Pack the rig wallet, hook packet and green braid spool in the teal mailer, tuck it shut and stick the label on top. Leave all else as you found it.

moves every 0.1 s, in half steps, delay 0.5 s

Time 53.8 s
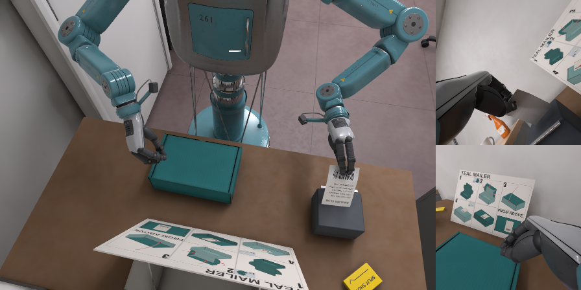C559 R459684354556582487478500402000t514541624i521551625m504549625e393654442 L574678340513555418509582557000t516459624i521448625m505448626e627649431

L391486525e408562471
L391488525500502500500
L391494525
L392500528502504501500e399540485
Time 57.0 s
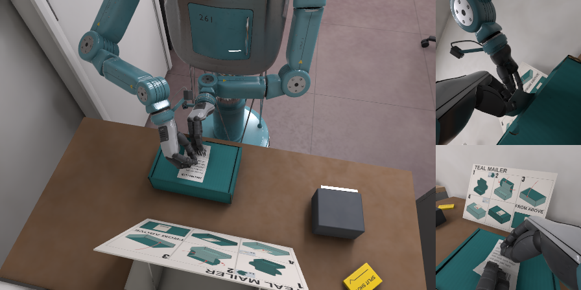C559 R480694355556582488478500402000t514541624i521551625m504549625e407664437 L482696368505551414520584551000t516459624i521448625m505449626e559687426

R489522473e506494487
R491520482e504498493
Rt500512496i499493497m499507505
Rt500520492i499488495m499505504
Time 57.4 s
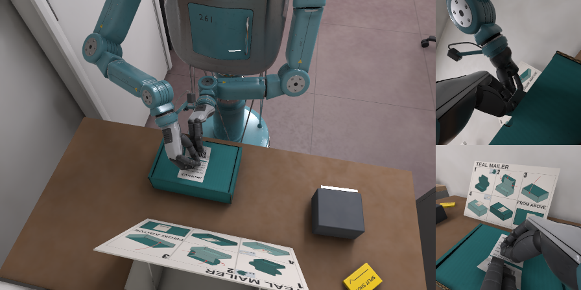C559 R481697356556582487478499402000t515540624i521551625m504546623e408665438 L482698368505551414520584551000t516459624i521448625m505449626e558687426

Rt501523491i499486494m500504504
Lt501492497i500506497
Lt500497499i500502499m500501499
Ri493490495 Lt500501500i500499500m500499500
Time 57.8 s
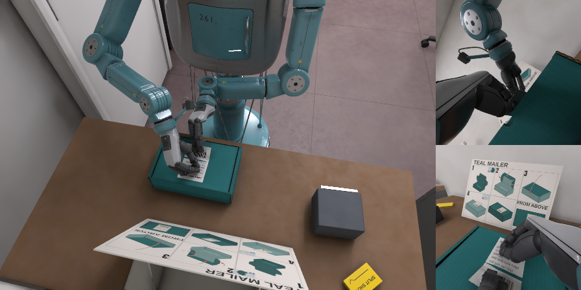C559 R480698351557582487478500402000t517539624i521550625m505540618e409663435 L482698368505551414520584551000t516459624i521448625m505449626e558687426

Lt500501500i500498500m500498500
Ri494489495 Lt500502500i500498500m500498500
Ri496485493 L500500500t500502500i500497500m500497500
Lt500506500i500494500m500493500
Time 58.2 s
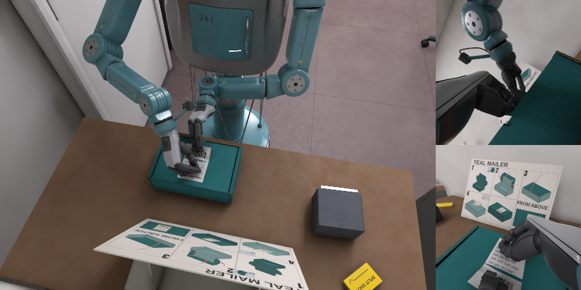C559 R480699351556582487478500402000t517546622i527548625m505538617e409663435 L482698368505551414520584551000t516459624i521448625m505449626e558687426

Lt499510500i500492500m500491500
Ri494489495 Lt499511500
Ri494491496 Lt498512500
L501502503503500499500t498512501m499499500
